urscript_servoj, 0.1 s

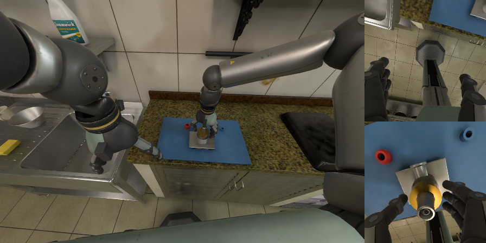R joints 120 27 -127 110 -62 15 -80, 508 -156 110, 3 -2 -100, -36 -93 1, 66, tips 0 -42 145, 23 40 146, 0 41 147, -23 40 146. L joints 148 36 -100 142 -63 47 -66, 292 115 302, 0 0 -100, 0 -100 0, 126, tips 0 76 145, 23 -74 147, 0 -74 147, -23 -74 147. Torso joints 888. Base. Camera 133 -8 609, 67 -7 -74, -10 -99 0
servoj([2.0896, 0.4713, -2.2129, 1.9188, -1.0737, 0.2703, -1.4007]) # right
rq_move(122) # right
set_thumb([0.000, -0.042, 0.145]) # right
set_index([0.023, 0.040, 0.146]) # right
set_middle([0.000, 0.041, 0.147]) # right
set_ring([-0.023, 0.040, 0.146]) # right
servoj([2.5907, 0.6216, -1.7523, 2.4812, -1.1037, 0.8262, -1.1539]) # left
rq_move(0) # left
set_thumb([0.000, 0.076, 0.145]) # left
set_index([0.023, -0.074, 0.147]) # left
set_middle([0.000, -0.074, 0.147]) # left
set_ring([-0.023, -0.074, 0.147]) # left
set_torso([0.888])
set_base([0.000, 0.000, 0.0000])

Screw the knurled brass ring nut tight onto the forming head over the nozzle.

servoj([2.0878, 0.4883, -2.2097, 1.9283, -1.0661, 0.2590, -1.8664]) # right
rq_move(123) # right
set_thumb([0.000, -0.043, 0.145]) # right
servoj([2.5894, 0.6212, -1.7527, 2.4821, -1.1032, 0.8244, -1.1530]) # left
set_base([0.000, 0.000, -0.0002])
